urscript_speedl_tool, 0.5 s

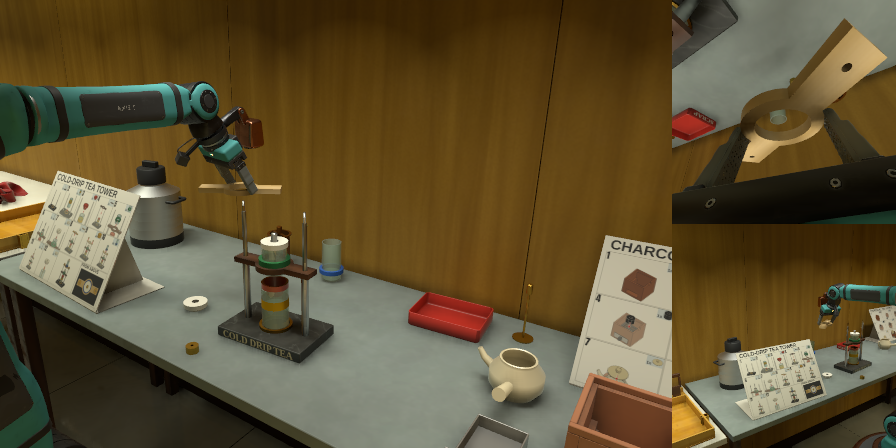R -221 305 1201, 35 87 34, -69 -1 73, 81. Base. Camera 610, 0 32 95, 100 -1 0

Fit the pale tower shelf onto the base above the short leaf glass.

speedl(in_tool([0.028, -0.219, -0.100, 0.30, 0.01, 0.54]), a=5)
rq_move(91)
set_base([0.000, 0.000, 0.000])
